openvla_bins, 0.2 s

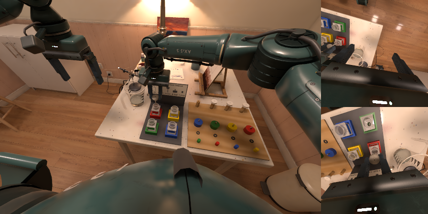R -22 -48 520, -1 67 74, -99 -13 11, 28. L -252 -93 384, 0 67 74, -99 -12 11, 110. Base. Camera 492, 0 -67 -74

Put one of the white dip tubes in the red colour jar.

128 132 134 128 128 128 56 128 128 128 128 128 128 255 128 128 128
